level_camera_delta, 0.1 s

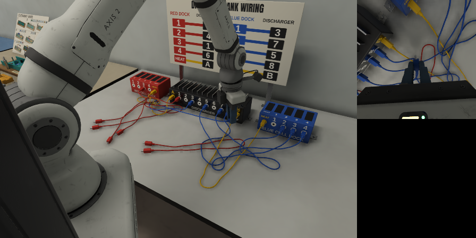R 166 471 696, 9 100 3, 24 0 -97, 12. Base. Camera 1316, -2 56 83, 100 4 0

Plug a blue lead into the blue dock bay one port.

R553500480501452497488 B500500500
